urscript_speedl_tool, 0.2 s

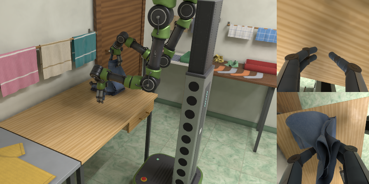R -149 607 1842, 4 100 -2, 84 -4 -54, 10, tips 0 -13 143, 12 14 145, -12 14 145. L -214 749 1514, 0 100 0, 25 0 97, 30, tips 0 24 146, 12 -23 147, -12 -23 146. Base. Camera 1631, 2 41 91, 100 -5 0

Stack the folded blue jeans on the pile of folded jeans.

speedl(in_tool([-0.011, -0.074, 0.049, -0.07, 0.00, -0.08]), a=5) # right
rq_move(255) # right
set_thumb([0.000, 0.000, 0.000]) # right
set_index([0.000, 0.000, 0.000]) # right
set_middle([0.000, 0.000, 0.000]) # right
speedl(in_tool([0.000, 0.000, 0.000, 0.00, 0.00, 0.00]), a=5) # left
rq_move(193) # left
set_thumb([0.000, 0.000, 0.000]) # left
set_index([0.000, 0.000, 0.000]) # left
set_middle([0.000, 0.000, 0.000]) # left
set_base([0.000, 0.000, 0.00])
